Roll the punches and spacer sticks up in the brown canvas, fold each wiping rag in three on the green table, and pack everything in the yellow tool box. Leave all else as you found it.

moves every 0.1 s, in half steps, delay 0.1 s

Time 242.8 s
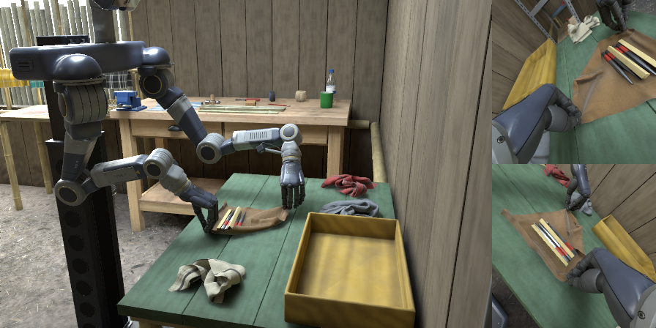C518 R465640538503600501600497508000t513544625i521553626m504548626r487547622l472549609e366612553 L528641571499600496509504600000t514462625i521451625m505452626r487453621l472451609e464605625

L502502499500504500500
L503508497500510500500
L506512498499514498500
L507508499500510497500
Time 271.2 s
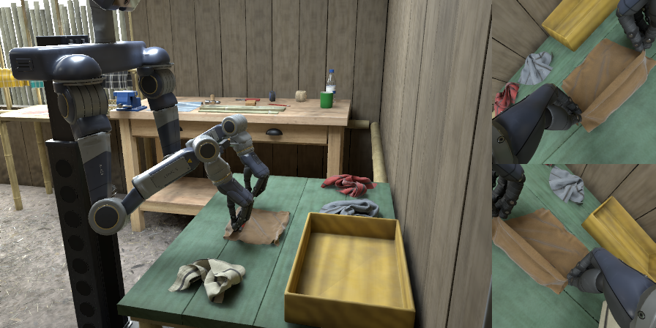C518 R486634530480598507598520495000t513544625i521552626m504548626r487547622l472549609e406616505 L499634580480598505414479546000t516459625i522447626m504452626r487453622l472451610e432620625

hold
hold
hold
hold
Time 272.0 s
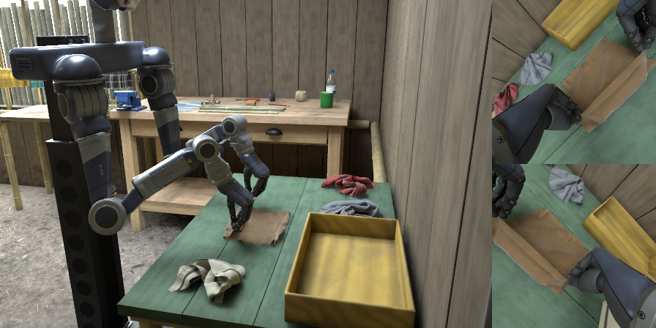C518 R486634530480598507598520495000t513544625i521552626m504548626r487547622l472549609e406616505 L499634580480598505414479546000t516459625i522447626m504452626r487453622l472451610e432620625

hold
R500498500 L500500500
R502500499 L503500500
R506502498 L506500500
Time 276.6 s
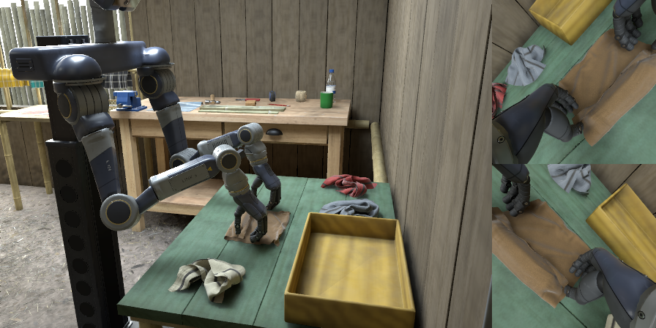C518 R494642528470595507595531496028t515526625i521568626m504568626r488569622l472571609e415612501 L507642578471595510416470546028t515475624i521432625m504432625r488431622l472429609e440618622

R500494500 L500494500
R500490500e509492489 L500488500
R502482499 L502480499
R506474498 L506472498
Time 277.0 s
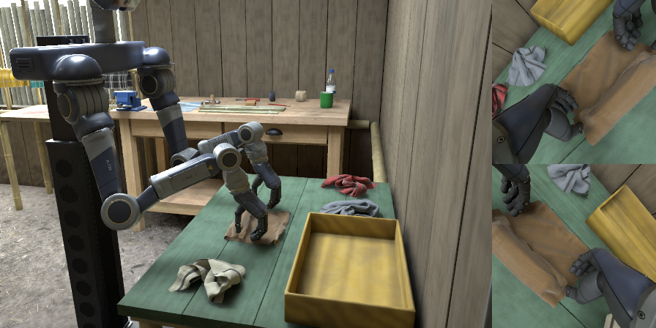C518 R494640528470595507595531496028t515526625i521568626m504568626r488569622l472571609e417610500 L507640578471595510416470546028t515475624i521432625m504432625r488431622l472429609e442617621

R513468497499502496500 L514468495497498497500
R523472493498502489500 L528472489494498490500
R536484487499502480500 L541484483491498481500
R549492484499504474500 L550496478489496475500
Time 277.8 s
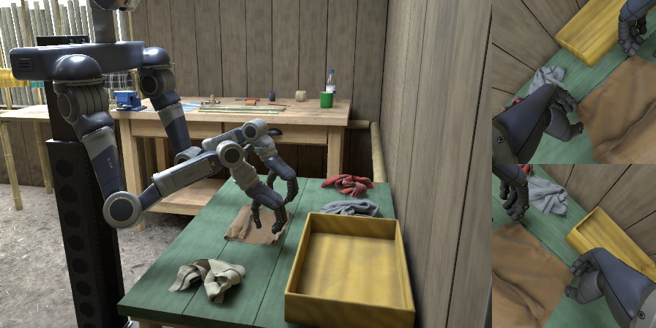C518 R510634523494600506599507492028t515526625i521568626m504568626r488569622l472571609e418610499 L523634570492600498411493545028t515475624i521432625m504432625r488431622l472429609e445616620

R519500494499502487500 L519500491495498488500
L507500496
R500500500 L500500500
hold
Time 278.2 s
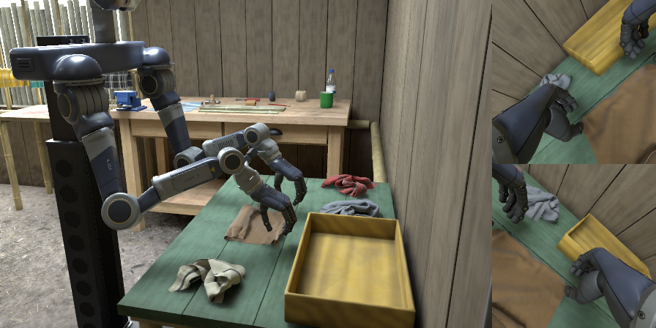C518 R516635521504600505599497490028t515526625i521568626m504568626r488569622l472571609e417611500 L529635568501600494410503543028t515475624i521432625m504432625r488431622l472429609e445616620

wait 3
Rt500498500i500501500m500501500r500501500l500501500 L498500501t500501500i500499500m500499500r500499500l500499500
R498502501498500501500 L498502501501500502500
R498510501500502506500t500499500 L498510501502498506500
R498518501501504510500 L497518500504496507500
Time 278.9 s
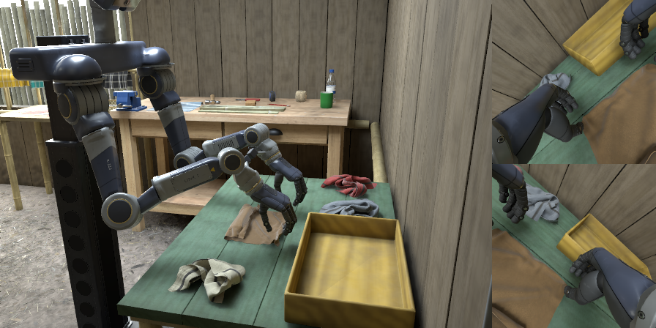C518 R516636521503600505599498490030t515524625i521569626m504569626r488570622l472572609e417610500 L529636568500600495410502543030t515476624i521431625m504431625r488430622l472429609e445616620

R498522501502504511500 L497524500504496510500
R498524501501502510500 L498524501504498510500
R498522501501502507500 L498520501504498507500
R497518500501502504500 L498518501
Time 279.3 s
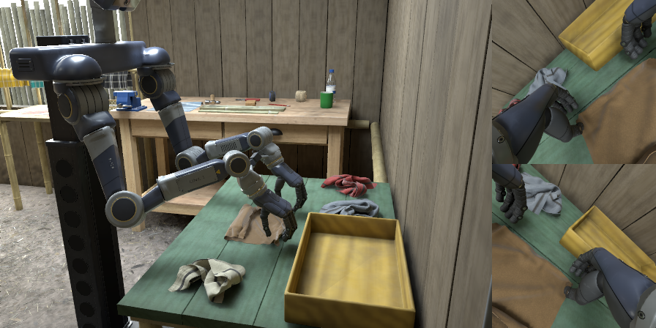C518 R516640521496600506599505488030t515524625i521569626m504569626r488570622l472572609e419610500 L529640568493600497409495541030t515476624i521431625m504431625r488430622l472428609e446615619

R497514500 L497514500
R498512501 L497512500
R498506501 L500506500500500500500
hold
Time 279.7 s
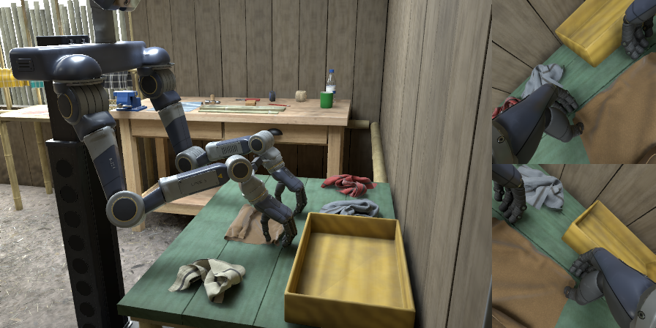C518 R515644521494600506599507487030t515524625i521569626m504569626r488570622l472572609e419610501 L528644568492600498409493540030t515476624i521431625m504431625r488430622l472428609e446615619

hold
hold
R497500500t500506500i500493500m500494500r500495500l500495500 Lt500496500i500504500m500505500r500506500l501505500
L496500501
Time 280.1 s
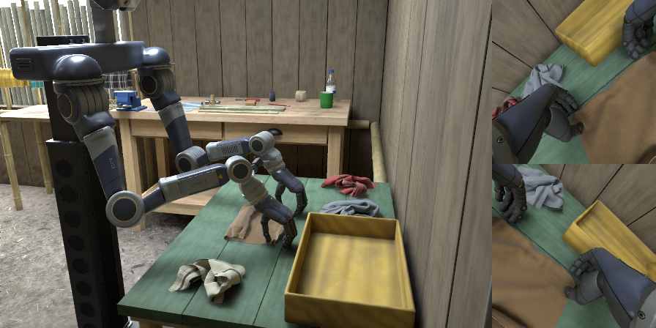C518 R515644521494600506599507487030t515525625i521569626m504569626r488570622l472572609e419610501 L529644568492600498409493540030t515476624i521431625m504431625r488430622l472428609e446615619

Rt500506500i500493500m500494500r500494500l500495500 Lm500505500r500506500l500505500
Rt500505500i500493500m500494500r500494500l500495500 Lt500497500i500504500m500505500r500506500l500505500
Rt500505500i500493500m500494500r500494500l500495500 L498498501t500497500m500505500r500506500l500505500
Rt500505500i500493500m500494500r500494500l500495500 Lt500497500i500504500m500505500r500506500l500505500
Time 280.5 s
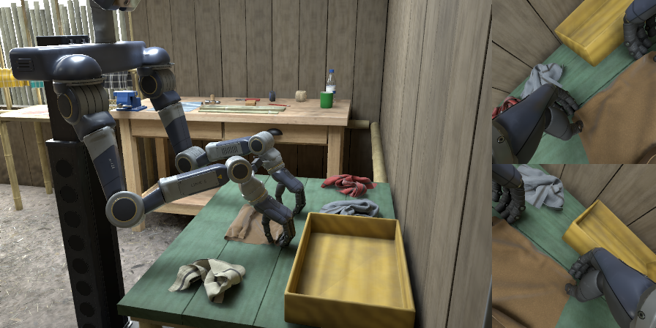C518 R515644521494600506599507487013t515532625i521560626m504561626r488562622l472565609e419610501 L528644568492600498409493540019t515471624i521436625m504438625r487439622l472435609e446615619

Rt500505500i500492500m500494500r500494500l500495500 Lt500497500i500504500m500505500r500506499l500505500
Rt500505500i500492499m500494500r500494500l500495500 Lt500497500i500504500m500505500r500506500l500505500
Rt500505499i500492498m500494499r500494500l501495500 Lt500496500i500504500m500505500r500506500l500506500
Rt500506499m500494499r500494500l501495500 Lt500496500i500504500m500505500r500505500l500506500
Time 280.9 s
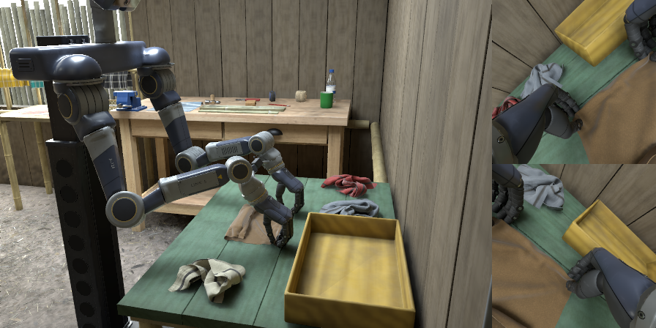C518 R515644521494600506599507487001t515537625i521552626m504554626r487556622l472559609e419610501 L528644568492600498409493540011t515468624i521440625m504443625r487445622l472441609e446615619

Rt500506500m500494500r500494500l500495500 Lt500496500i500504500m500505500r500506500l500506500
Rt500505499m500499500r500495499l500493500 Lt500496500i500504500m500505500l500506500
Rt501515495i498490496m501497498 Lt500496500i500505500m500505500
Rt502524490i498485494m501494496 Lt500496500i500505500m500504500
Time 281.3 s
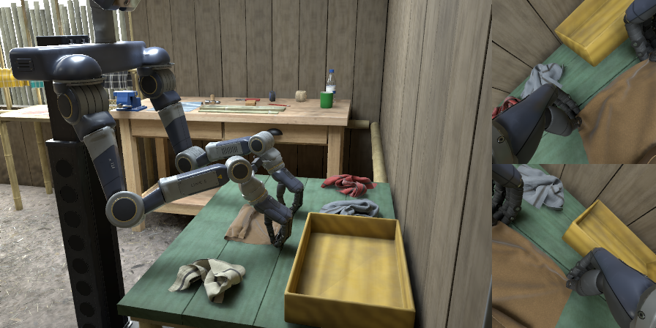C518 R515644521494600506599507487000t515538626i522551626m504549626r487548622l472553609e419610501 L528644568492600498409493540001t515464624i521445625m504449626r487452622l472448610e446615619

Rt503526489i498484493 Lt500496500i500505500
Rm500493497 Lt500495500i500505499
Lt500494500i500506499
Rm501493497 Lt500493499
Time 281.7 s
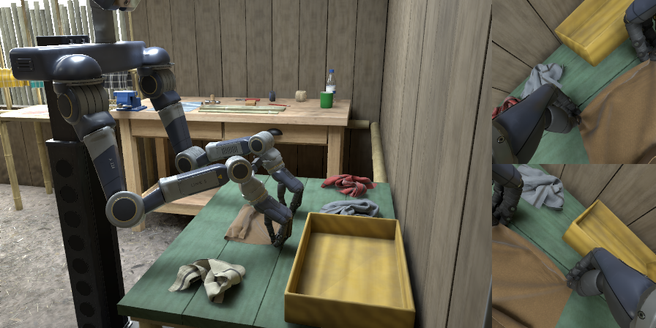C518 R515644521494600506599507487000t514540625i522550626m504549625r487547621l472549609e419610501 L528644568492600498409493540000t515461625i521448626m504453626r487453622l472451609e446615619

Lt500493499
Lt501488496i499507497m500503498
Lt502480492i499512496m501505497
Lt503473488i498515494m501507496
R496500501
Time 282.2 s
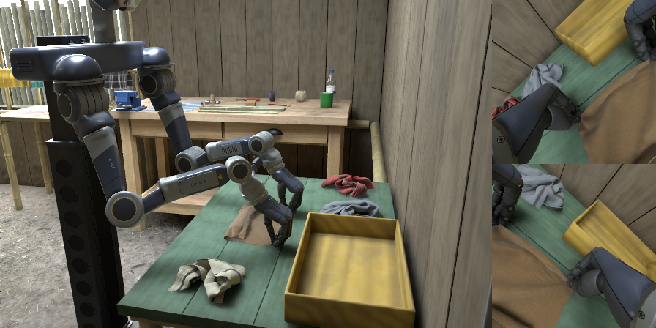C518 R515644521494600506599507487000t513540625i521550626m504550626r487547621l472549609e419610501 L528644568492600498409493540000t514460625i522450626m504454625r487453622l472451609e446615619

R494500502e499496493 L496500501
R491500502e498498494 L491500502
R490500501 L488500505
R489500502 L488500505
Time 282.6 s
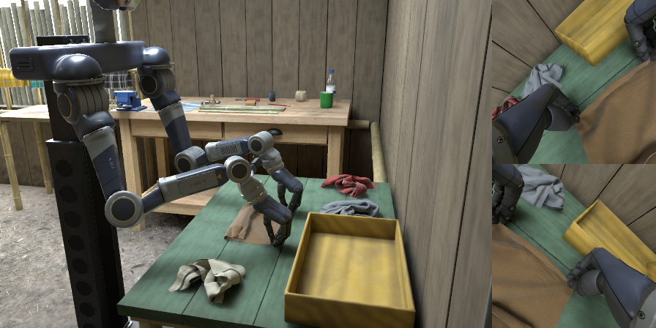C518 R514644522494600506599507487000t513540625i521550626m504550626r487547621l472549609e418610500 L527644568492600498409493540000t512459625i518448626m504454625r487453622l472451609e445616619

R490500504 L491500505
L494498502
R496500501
hold
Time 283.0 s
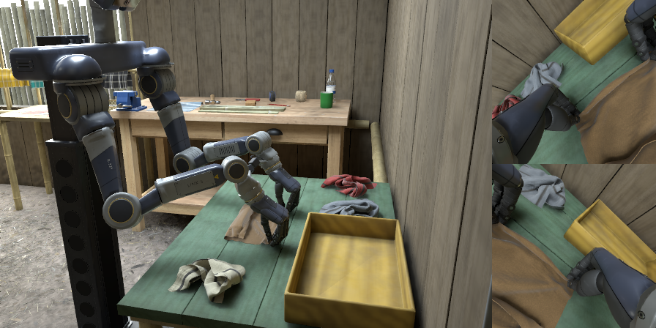C518 R513644522494600506599507487000t513540625i521550626m504550626r487547621l472549609e417611501 L526644569492600498409493540000t512459625i518448626m504453625r487453622l472451609e444616620

L498500501
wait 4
R497498500 L498498501
R497496500 L497496503
R496492501 L497492503
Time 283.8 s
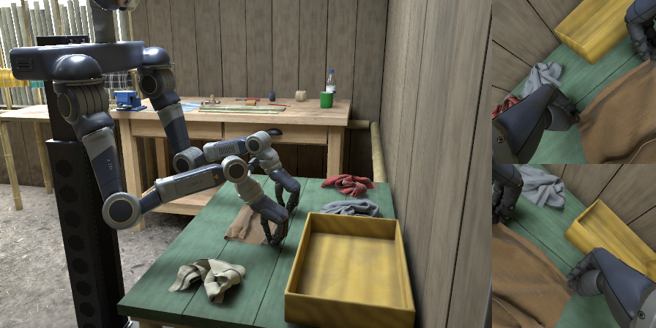C518 R513644522494600506599507487000t513540625i521550626m504550626r487547621l472549609e417611501 L526644569492600498409493540000t512458625i518448626m504453625r487453622l472451609e444616620

R496484501 L495486504
R494480502 L494480505
R493476504499500498500 L491476505
R488474505499500496500 L490474506499500498500
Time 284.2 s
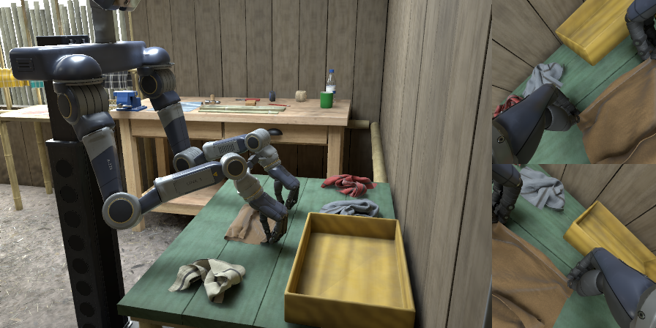C518 R512641522494600506599507487000t513540625i521550626m504550626r487547621l472549609e417611500 L525641570492600498409493540000t512458625i518447626m504453626r487453622l472451609e444616620

R486474505500500494500 L488474508498500494500
R484476506500500494500 L484476509498500494500
R484476506498500494500 L484476509498500494500
R486478505499500496500 L488478508
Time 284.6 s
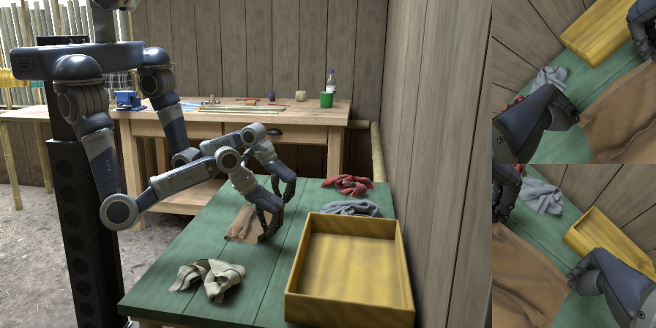C518 R510636523498600506599503487000t513540625i521550626m504550626r487547621l472549609e415612501 L523636571495600497409497540000t512458625i518448626m504453626r487453622l472451609e442617621

R488482505500500497500 L490482506499500496500
R494488502500500497500 L493490504
R496494501 L495496504
hold
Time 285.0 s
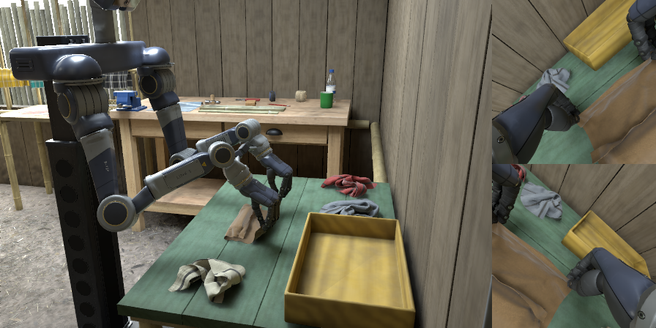C518 R508632524501600506599500487000t513540625i521550626m504550626r487547621l472549609e413613502 L521633572498600496409500540000t512458624i518448626m504453626r487453622l472451609e440618621

L498498501
hold
hold
hold
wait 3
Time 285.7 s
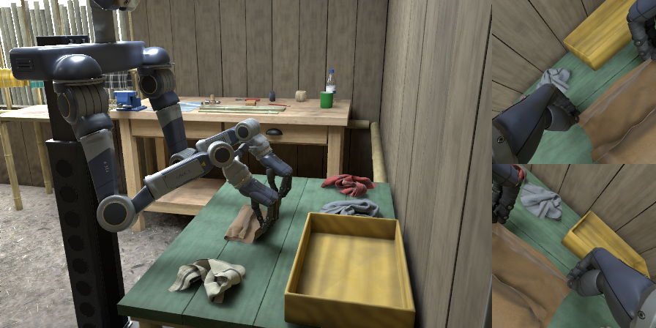C518 R508632524501600506599500487000t513540625i521550626m504550626r487547621l472549609e413613502 L521632572498600496409500540000t511458624i518448626m504452626r487453622l472451609e440618621

hold
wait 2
Re500506516
Re500508524
hold
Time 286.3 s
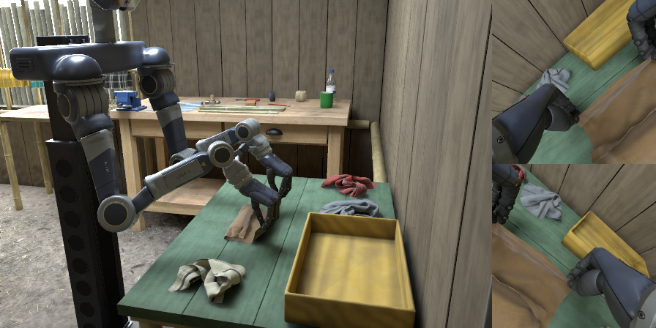C518 R508632524501600506599500487000t513540625i521550626m504550626r487547621l472549609e413613503 L521632572498600496409500540000t511458624i518449626m504452626r487453622l472451609e440618621

R497498500e501504510 L497498503
R496494501 L494496502
R490488504 L490488504
R484482506 L486482505
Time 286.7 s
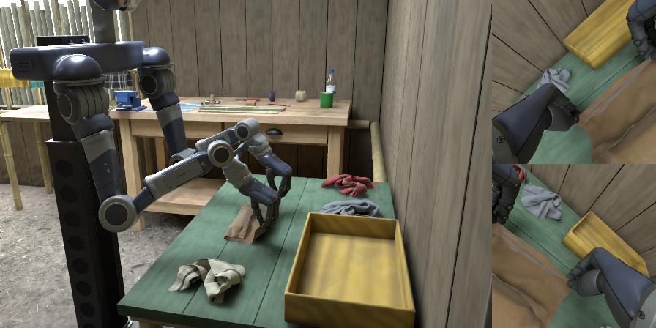C518 R507632524501600506599500487000t513540625i521550626m504550626r487547621l472549609e413614506 L520632572498600496409500540000t511458624i518449626m504452626r487453622l472451609e440618621

R480478507 L480478507
R478478508 L478476508
R477476510499500498500 L477476507499500498500
R477478510 L475478508
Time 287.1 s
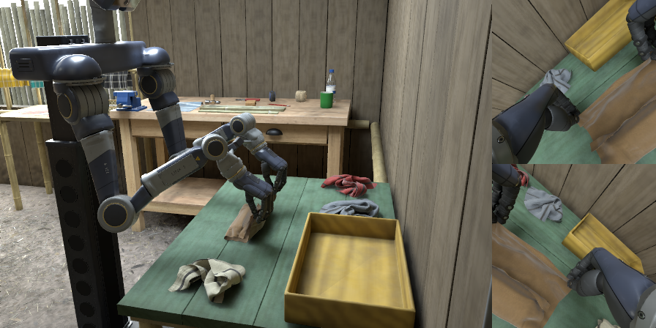C518 R503627526501600505599500487000t513540625i521550626m504550626r487547621l472549609e412615506 L516627573498600495408500540000t511458624i518449626m504452626r487453622l472451609e439618622

R474482510499500496500 L471482509497500497500
R470486511500500494500 L471486509498498494500
R467488510499500493500 L470490511498498494500
R467490510499500493500 L468490512496500493500
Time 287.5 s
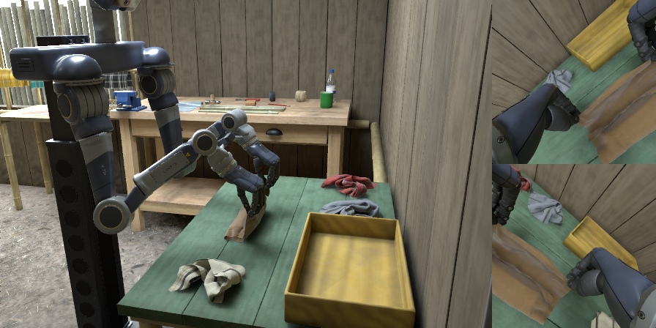C518 R498624528504600505599496487000t513540625i521550626m504550626r487547621l472549609e408616509 L511624575501600494408504539000t511458624i518449626m504452626r487453622l472451609e435619623

R468494512499500493500 L467492510496500493500
R468496512498500491500 L467496510498500491500
R467500510498502489500 L467500510496500490500
R465504509498502489500 L467504510495500488500
